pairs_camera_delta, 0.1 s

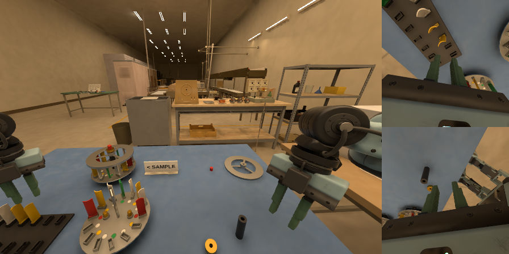R 204 192 280, -24 95 21, 53 31 -79, 28. L -460 190 357, 0 94 35, 68 -26 68, 22. Base. Camera 433, 0 -94 -35

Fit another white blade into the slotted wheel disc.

R: position x=+0 y=+0 z=+0 | L: position x=-46 y=+3 z=+1 rotation rx=+0.0 ry=+19.4 rz=+7.2
